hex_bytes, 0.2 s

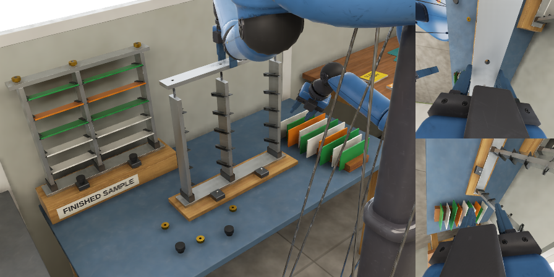R 268 713 1294, -31 81 49, -85 -47 23, 46. L 28 552 1406, 0 100 0, -57 0 82, 56. Base. Camera 1074, -4 52 85, 100 7 0

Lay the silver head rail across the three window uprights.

8008008008008008008217FF8068308058077E3836800800800
